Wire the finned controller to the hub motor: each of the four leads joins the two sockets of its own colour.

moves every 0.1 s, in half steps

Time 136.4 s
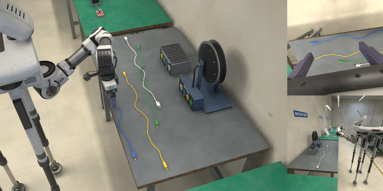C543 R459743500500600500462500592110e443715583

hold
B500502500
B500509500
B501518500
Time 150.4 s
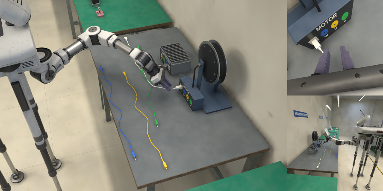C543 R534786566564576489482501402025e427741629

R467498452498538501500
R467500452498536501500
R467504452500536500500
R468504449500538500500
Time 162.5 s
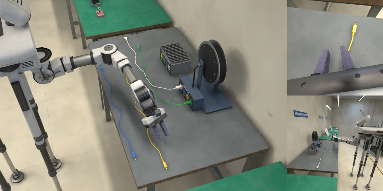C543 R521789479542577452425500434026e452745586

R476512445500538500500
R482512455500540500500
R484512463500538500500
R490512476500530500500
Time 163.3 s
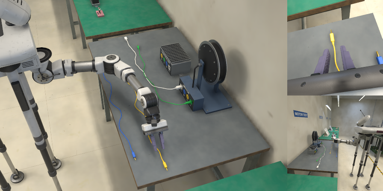C543 R516793467521577439405500468026e455754578

R506504490
R512508478
R517516467
R521524458
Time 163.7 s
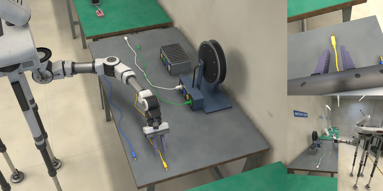C543 R517794464521577439405500468026e455755573

R519530459500502500500
R516532465
R512532476
R507528483
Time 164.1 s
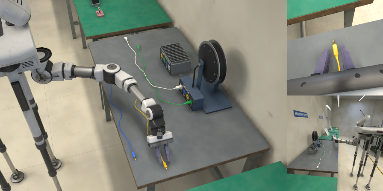C543 R521802455519577439405499469026e455759562

R504520491
R502514495
R501508497
hold
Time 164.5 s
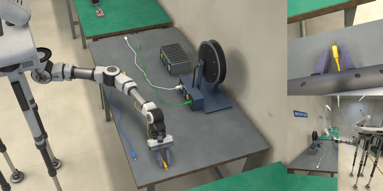C543 R522805454520577439405500469026e455760560

hold
R500500500500500500473
hold
hold
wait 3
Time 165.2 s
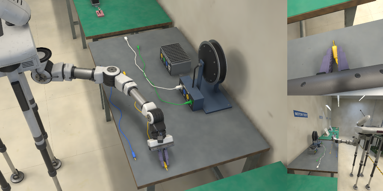C543 R522805454520577439405500469011e455760560

hold
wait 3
R501486502500498500500
R502472508500494500500
R505456524500482500500
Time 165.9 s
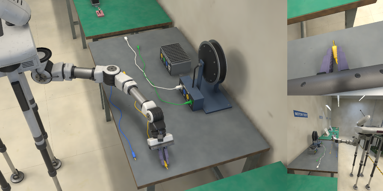C543 R522802454521577439406500467010e455759561

R511450544500470500500
R516450571500464500500
R517458592500462500500
R517470604500460500500
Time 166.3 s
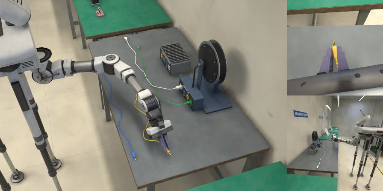C543 R525792468536577447417500444010e455749575

R517478608500460500500
R519484609501462502500
R519486609501462502500
R519490609500460500500
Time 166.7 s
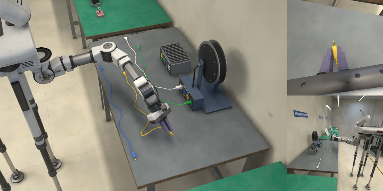C543 R529788492550577459437500422010e451741591

R519492609500460500500
R520496611501460502500
R520498611501460502500
R522500610500460500500
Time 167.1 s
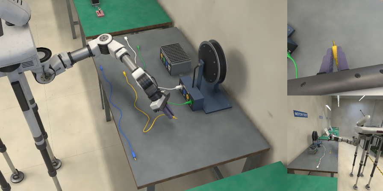C543 R533787516559577476463500407010e445737602

R524502609500460500500
R526506608500460500500
R527508607502460499500
R530514599502462499500
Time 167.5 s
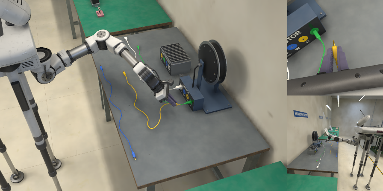C543 R539788540564577495492500400010e441735609

R533520587500462500500
R532526567500460500500
R529528544500462500500
R521524523502470499500
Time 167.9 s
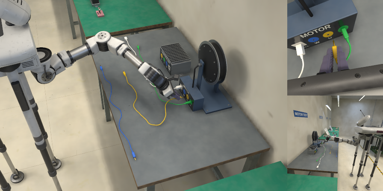C543 R546793555563577513521499402010e443738607

R513518513502478499500
R507510505500488500500
hold
R499500498
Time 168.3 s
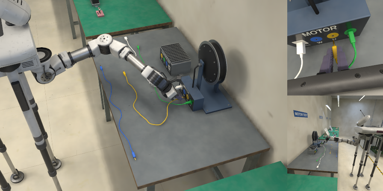C543 R548796557561577520531500405010e445739604

hold
hold
hold
R510500502502500499500
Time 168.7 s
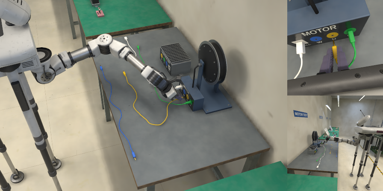C543 R548796556561577520531500405010e445739604

R518500504
R518500504
R514500506
R513498504
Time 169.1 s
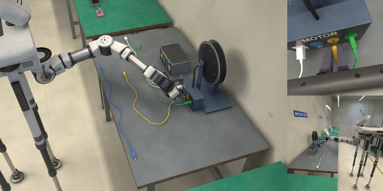C543 R551795557561576520531500405010e446740602

R513500504
R516500505
R516500505
R516500505
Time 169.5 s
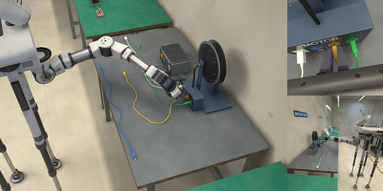C543 R553795558561577521531501405010e447741601

R519502506
R524502508501500497500
R523502506
R524502508
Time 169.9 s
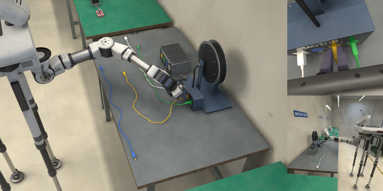C543 R554795559560578521531502405010e447741599

R522502507
R513502504
R505502502
R500502500
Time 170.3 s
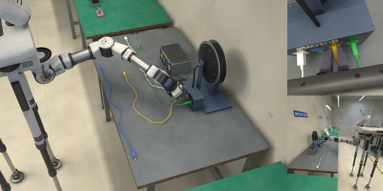C543 R554795559561577521531501405010e447741600

hold
R500500500
hold
hold
R500500500500500500513
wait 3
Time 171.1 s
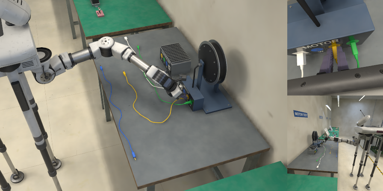C543 R554795559561576521531501405014e447741600

hold
hold
R497496499
R492490497
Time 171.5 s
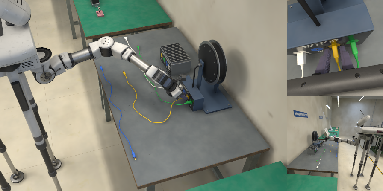C543 R554795558561576521531501405023e447741600

R484480499500498500500
R474472502500496500500
R460470509500488500500
R445472519500478500500
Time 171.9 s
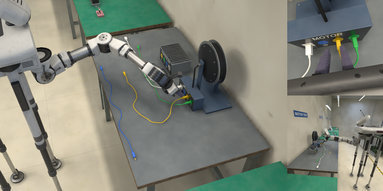C543 R547789560560576525537501407023e445737603

R433478532500470500503e477462525
R426484540500464500500
R425490547500462500500
R426494549499462503500
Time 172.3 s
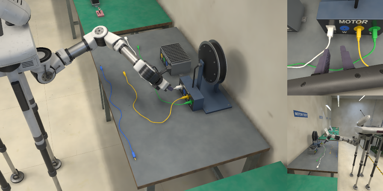C543 R531786568552576539560500420026e440730609

R427498550499462503500
R426498553500462500500
R426500553500462500500
R426502553501460502500
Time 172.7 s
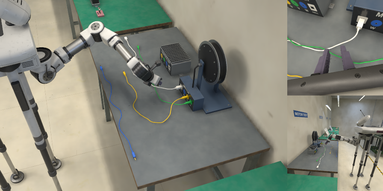C543 R515785579539576552580500439026e434726615

R428504552501460502500
R428506552498462501500
R427506555498462501500
R427506555501462502500
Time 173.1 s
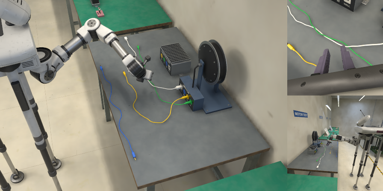C543 R499786591523576560593500464026e429725622

R429508554501462502500
R429510554500462500500
R431512553498462501500
R433512550499462503500
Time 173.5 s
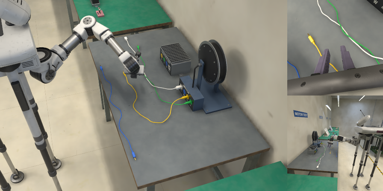C543 R484788602506577564600500491026e422725629

R441512543501462502500
R448512540500462500500e478482509
R456512533500462500500e483476502
R463510525500462500500e492492502
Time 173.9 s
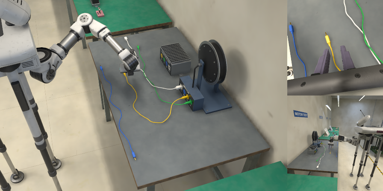C543 R473791610487577563598500520026e417723632

R473512518500468500500
R484512513500476500500
R492508506500484500500
hold
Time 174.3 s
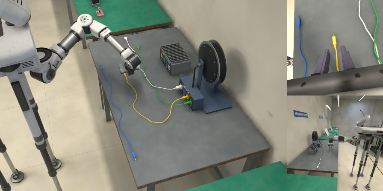C543 R470793613477577560593500535026e416724633

hold
hold
R495506512500502500500
R488514524500504500500
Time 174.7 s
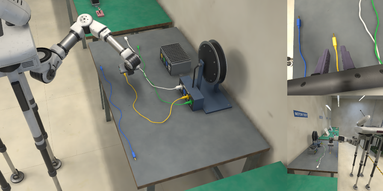C543 R469794614478577560594500535026e416724633

R484528535498504501500
R484538539498504501500
R486540534500504500500
R490536525500504500500
